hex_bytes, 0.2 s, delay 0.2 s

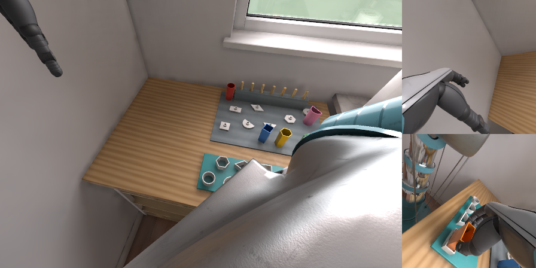R 273 567 200, 0 100 2, -98 -1 19, 44, tips 15 15 125, 21 74 125, 4 75 125. L -266 161 288, 0 100 0, 64 0 -77, 96, tips 15 12 123, 21 -106 124, 4 -106 125. Base. Head -40 54. Camera 660, 0 81 59, 100 0 0

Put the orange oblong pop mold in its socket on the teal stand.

8008008008008008008757F272182580589C81B7FE85D811800800800800800800000800800800800800800800800800800800800800800
